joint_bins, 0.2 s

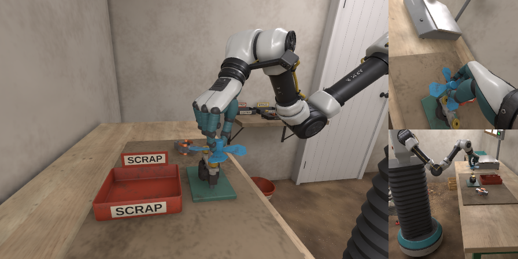R joints 30 27 106 35 -96 -3, 532 -331 164, 0 1 -100, 97 24 0, 9, tips 16 30 124, 16 63 125, 7 45 63, -10 42 56, -22 42 50. Torso joints 423. Base. Camera 759 -69 307, -51 -80 -31, -85 53 2

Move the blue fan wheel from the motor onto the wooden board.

128 91 115 79 135 129 0 128 127 129 128 129 129 128 128 128 127 129 128 128 128 128 128 128 128 128
